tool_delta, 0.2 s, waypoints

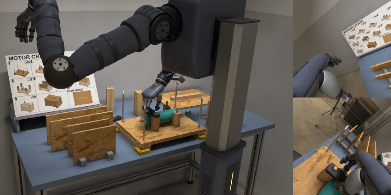R 52 601 1428, -3 100 -4, -75 -5 -66, 35, tips 14 24 124, 23 90 128, 5 58 125, -10 43 56, -22 42 51. L -385 243 1180, 0 100 0, 69 0 -72, 96, tips 15 12 123, 21 -106 124, 4 -106 125, -13 -107 122, -28 -104 102. Base. Camera 737, 2 35 94, 100 -4 0

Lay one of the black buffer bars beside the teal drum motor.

R500500502500500500486t499503500i500500500m500497499r500499500l500500500 L500500500 B500500500
